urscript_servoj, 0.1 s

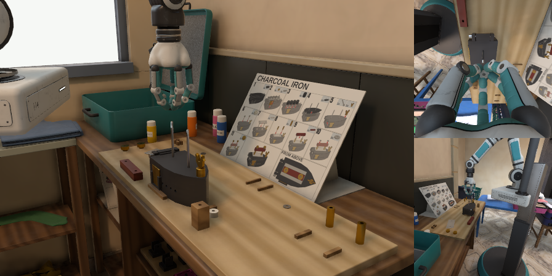R joints -30 12 128 0 40 60, 406 203 235, 0 0 -100, 87 -50 0, 16, tips 0 -14 147, 15 -5 146, 11 14 146, -10 14 147, -14 -4 146. Torso joints 768. Base. Camera 398 -746 428, 10 95 -29, 99 -10 -1
servoj([-0.5280, 0.2059, 2.2396, -0.0005, 0.6951, 1.0533])
rq_move(229)
set_thumb([0.000, -0.014, 0.147])
set_index([0.015, -0.005, 0.146])
set_middle([0.011, 0.014, 0.146])
set_ring([-0.010, 0.014, 0.147])
set_little([-0.014, -0.004, 0.146])
set_torso([0.768])
set_base([0.000, 0.000, 0.0000])

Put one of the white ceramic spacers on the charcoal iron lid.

servoj([-0.5304, 0.2330, 2.2468, -0.0007, 0.6607, 1.0561])
rq_move(253)
set_thumb([0.000, -0.006, 0.143])
set_index([0.004, 0.000, 0.140])
set_middle([0.003, 0.004, 0.141])
set_ring([-0.001, 0.003, 0.140])
set_little([-0.004, -0.001, 0.140])
